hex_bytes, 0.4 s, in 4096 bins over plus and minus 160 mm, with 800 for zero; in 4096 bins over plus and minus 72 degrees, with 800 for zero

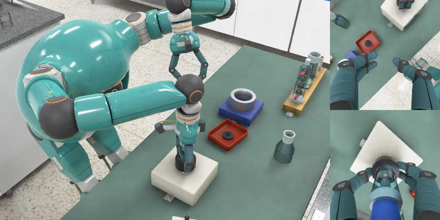R 59 737 711, 0 100 0, -11 0 99, 48, tips 0 -33 145, 12 32 146, -12 32 146. L 81 631 943, 19 92 -34, -98 16 -10, 32, tips 0 25 146, 12 -24 146, -12 -24 146. Camera 1675, 0 62 78, 100 0 0

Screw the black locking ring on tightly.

7FF8058037F6802978BBD800800800800800800800800800803804804800800800BDD800800800800800800800800800
